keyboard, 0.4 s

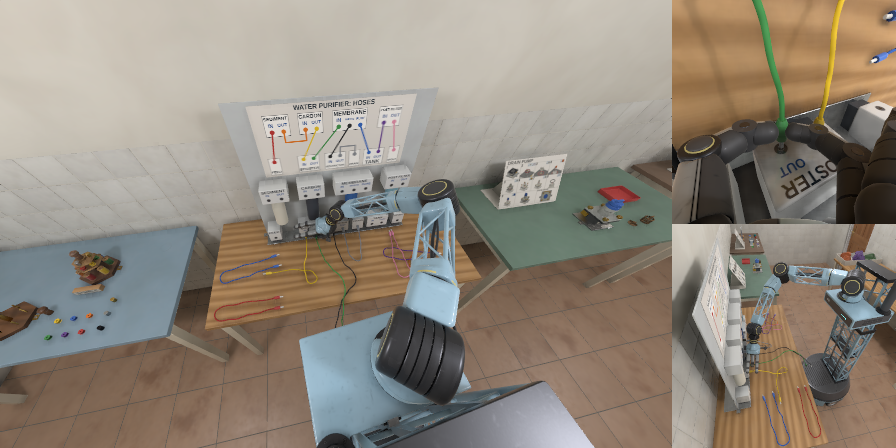R -116 1034 773, -48 87 8, -87 -47 -14, 7, tips 0 -18 158, 30 124 157, 0 12 161, -30 125 156. Base. Head -16 50. Camera 1893, 0 77 64, 100 0 0

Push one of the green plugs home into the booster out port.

> w2 x7
